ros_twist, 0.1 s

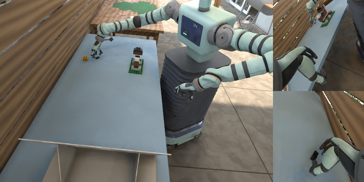R 601 -371 752, -7 1 -100, 91 41 -6, 26, tips 13 13 90, 13 67 91, 5 36 63. L 347 299 833, 0 0 -100, -58 82 0, 26, tips 14 -13 91, 13 -66 91, 5 -36 62. Base. Camera 921 790 1448, -39 -66 -65, -89 44 9

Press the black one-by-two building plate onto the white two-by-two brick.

right_twist: {linear: {x: 0.000, y: 0.004, z: -0.049}, angular: {x: 0.00, y: 0.00, z: 0.00}}
right_gripper: {position: 0.025}
right_thumb: {thumb_x: 0.000, thumb_y: 0.021, thumb_z: 0.004}
right_index: {index_x: 0.001, index_y: -0.024, index_z: -0.001}
right_middle: {middle_x: 0.000, middle_y: 0.000, middle_z: 0.000}
left_twist: {linear: {x: 0.000, y: 0.000, z: 0.000}, angular: {x: 0.00, y: 0.00, z: 0.00}}
left_gripper: {position: 0.026}
left_thumb: {thumb_x: 0.000, thumb_y: 0.000, thumb_z: 0.000}
left_index: {index_x: 0.000, index_y: 0.000, index_z: 0.000}
left_middle: {middle_x: 0.000, middle_y: 0.000, middle_z: 0.000}
cmd_vel: {linear: {x: 0.000, y: 0.000}, angular: {z: 0.00}}
